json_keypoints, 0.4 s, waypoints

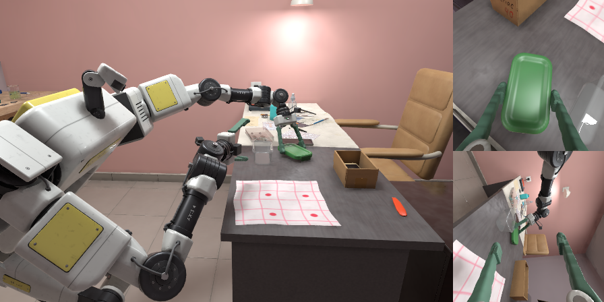R 628 226 170, 37 92 -9, 4 9 100, 124. L 839 541 29, 25 -44 -86, -87 -49 0, 98. Camera 675 -839 517, -10 93 -34, 100 10 -2
{"right": {"points": [583.1, 114.9, 181.2, 625.4, 219.4, 98.4, 630.6, 231.7, 241.8]}, "left": {"points": [809.3, 593.6, 132.1, 788.1, 511.9, 28.3, 890.9, 570.2, 28.7]}}

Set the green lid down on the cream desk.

{"right": {"points": [582.4, 115.1, 181.3, 625.1, 219.7, 98.7, 630.2, 231.8, 242.1]}, "left": {"points": [808.2, 593.5, 127.2, 794.8, 516.3, 23.5, 881.9, 565.7, 23.7]}}
